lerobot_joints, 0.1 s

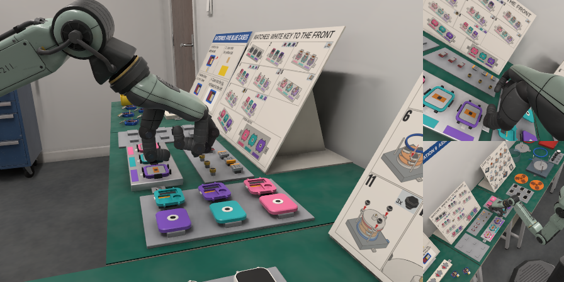R joints -3 4 107 16 -75 -14, 582 104 847, -1 11 -99, 94 34 3, 21, tips 22 28 129, 22 84 131, 8 52 84, -13 50 74. Torso joints 672. Camera 710 -461 1050, -12 95 -28, 99 12 -3
{"j1.pos": -2.8, "j2.pos": 3.6, "j3.pos": 107.4, "j4.pos": 15.8, "j5.pos": -75.1, "j6.pos": -14.1, "grip.pos": 18, "thumb_x.pos": 22.0, "thumb_y.pos": 28.2, "thumb_z.pos": 129.1, "index_x.pos": 22.4, "index_y.pos": 84.1, "index_z.pos": 130.7, "middle_x.pos": 8.3, "middle_y.pos": 52.0, "middle_z.pos": 84.5, "ring_x.pos": -13.2, "ring_y.pos": 50.4, "ring_z.pos": 73.8, "t1.pos": 671.5}

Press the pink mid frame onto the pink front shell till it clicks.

{"j1.pos": -1.8, "j2.pos": 9.8, "j3.pos": 100.7, "j4.pos": 14.5, "j5.pos": -74.9, "j6.pos": -15.3, "grip.pos": 18, "thumb_x.pos": 22.2, "thumb_y.pos": 28.3, "thumb_z.pos": 128.9, "index_x.pos": 22.4, "index_y.pos": 84.0, "index_z.pos": 130.6, "middle_x.pos": 8.3, "middle_y.pos": 52.0, "middle_z.pos": 88.4, "ring_x.pos": -13.2, "ring_y.pos": 48.3, "ring_z.pos": 78.8, "t1.pos": 671.6}
